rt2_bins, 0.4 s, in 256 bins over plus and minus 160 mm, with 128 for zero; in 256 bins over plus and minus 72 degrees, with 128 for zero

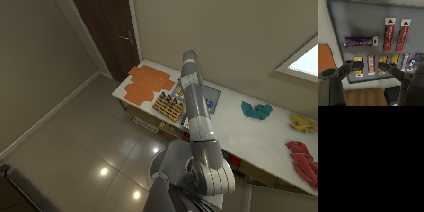R 733 230 864, -13 -16 -98, -10 -98 18, 35, tips 0 -30 158, 30 125 157, 0 28 160, -30 125 157. Base. Camera 0 185 1658, 45 21 -87, 41 -91 0

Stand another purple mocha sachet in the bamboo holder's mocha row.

0 140 122 128 128 117 69 197 128 128 128 128 128 128 128 128 128 128 128 128 128 128 128
